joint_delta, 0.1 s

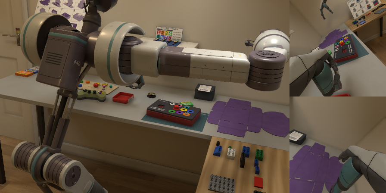R joints 122 84 -90 95 77 -60 23, 714 -635 282, 0 0 -100, 99 -16 0, 119, tips 21 -14 152, 30 130 154, 6 130 155. L joints 101 53 -87 119 77 -49 -2, 608 64 111, 1 0 -100, -37 93 0, 1, tips 24 -43 133, 27 -73 135, 9 -56 78. Torso joints 439. Base. Camera -881 -785 729, 83 43 -36, 48 -88 5

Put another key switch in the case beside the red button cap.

R500500500500501501500500t500500500 L505434495489485488519499t501492497i501508496m500500500 B500500500
